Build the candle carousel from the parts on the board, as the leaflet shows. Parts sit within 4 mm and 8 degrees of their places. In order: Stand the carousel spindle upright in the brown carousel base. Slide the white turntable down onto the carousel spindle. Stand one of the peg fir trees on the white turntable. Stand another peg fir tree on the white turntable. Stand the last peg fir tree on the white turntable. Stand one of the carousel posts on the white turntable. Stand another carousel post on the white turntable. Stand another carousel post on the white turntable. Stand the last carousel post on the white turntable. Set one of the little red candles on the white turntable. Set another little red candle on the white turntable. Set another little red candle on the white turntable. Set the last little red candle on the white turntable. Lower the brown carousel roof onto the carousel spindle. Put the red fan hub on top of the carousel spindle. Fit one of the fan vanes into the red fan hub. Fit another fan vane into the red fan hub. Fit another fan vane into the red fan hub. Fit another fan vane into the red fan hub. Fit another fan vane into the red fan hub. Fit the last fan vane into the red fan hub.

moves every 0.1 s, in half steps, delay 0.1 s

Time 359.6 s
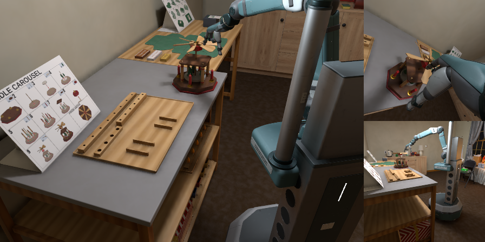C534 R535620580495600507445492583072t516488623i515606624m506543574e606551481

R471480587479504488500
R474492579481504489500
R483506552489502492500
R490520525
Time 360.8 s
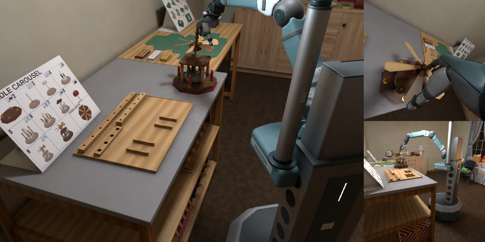C534 R527620597505599491446510584072t516488623i515606624m506543574e591564505

hold
hold
hold
R498500499
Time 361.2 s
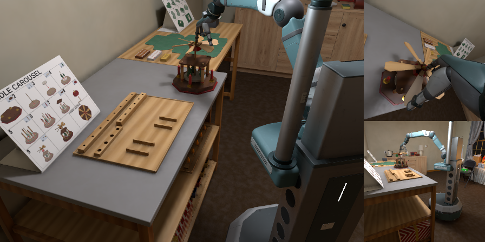C534 R527620597505599491446510584072t516488623i515606624m506543574e591564505

R497502498500498500500
R497502500
R502500504500500500500
R505500503
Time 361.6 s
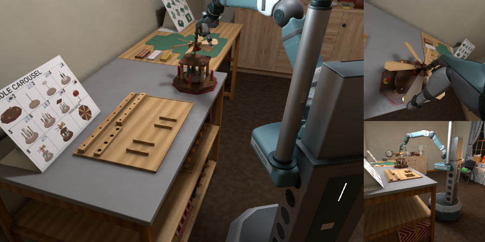C534 R526620597506599492446510583072t516488623i515606624m506543574e591564505

R505500503
R505498503500502500500
R505498503
R508496506
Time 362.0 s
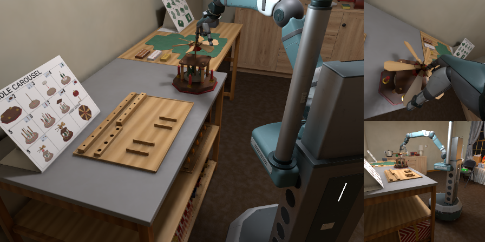C534 R527620598505599491447510584072t516488623i515606624m506543574e591564505

R509496508500502500500
hold
hold
hold
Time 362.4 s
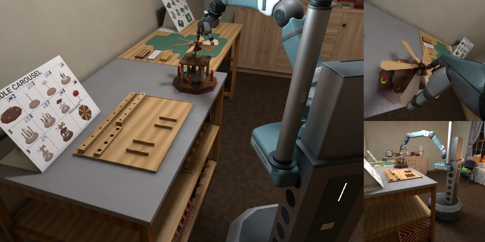C534 R529619599505599491448510585072t516488623i515606624m506543574e591565506

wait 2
R503482500
R507466497
R520462485502500501500
R535470471505502503500
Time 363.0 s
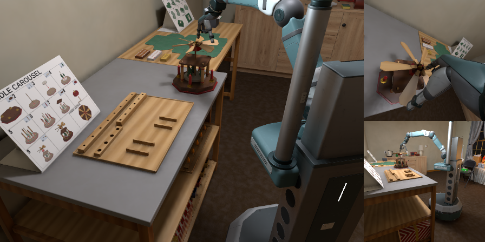C534 R529616599505599491448510585072t516488623i515606624m506543574e591564505

R550484457508504506500
R560502449510504507500
R564510447511504505500
R565512445511506505500
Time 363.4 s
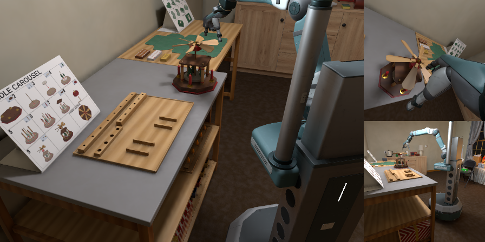C534 R539612590502600497449503586072t516488623i515606624m506543574e601555492

R562512446510506507500
R562512446509506504500
R564512447509506504500
R561512450509508504500
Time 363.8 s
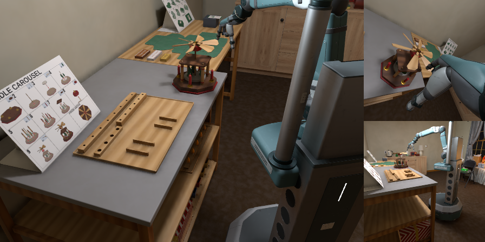C534 R552615579497600506453493588072t516488623i515606624m506543574e611549475

R550510459508506503500
R536506469506504502500
R520504485
hold
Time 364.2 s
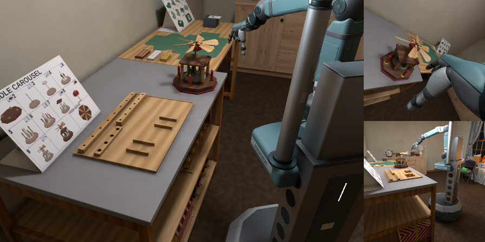C534 R563617570494599513457486589072t516488623i515606624m506543574e618548461

hold
hold
hold
hold
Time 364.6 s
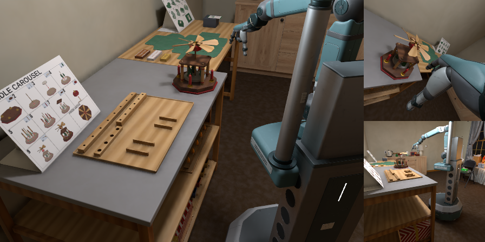C534 R564617569494599513458486589072t516488623i515606624m506543574e619549461

hold
hold
hold
hold
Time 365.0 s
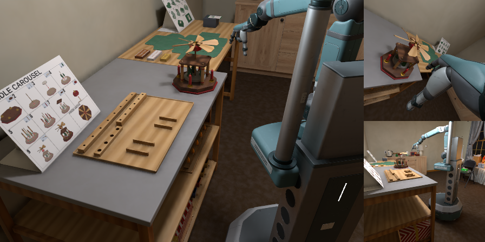C534 R564617569494599513458486590072t516488623i515606624m506543574e619549461

hold
hold
hold
hold
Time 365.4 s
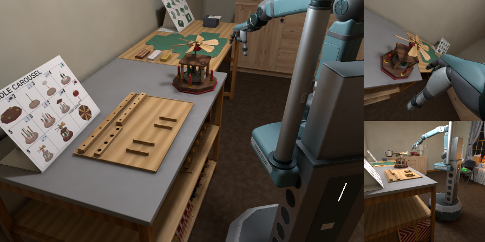C534 R564617569494599513458486590072t516488623i515606624m506543574e619549461

done
